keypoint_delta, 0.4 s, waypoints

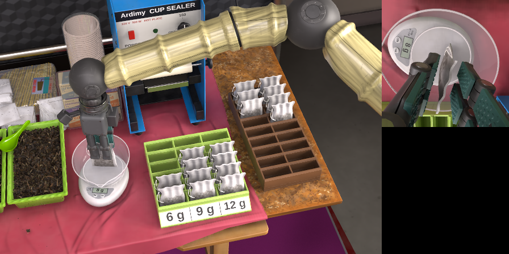R -238 1167 984, -1 100 1, 7 -1 100, 26. Base. Camera 1274, -2 74 67, 100 2 0

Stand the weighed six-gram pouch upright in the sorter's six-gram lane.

R499501500500500500500500500 B500500500
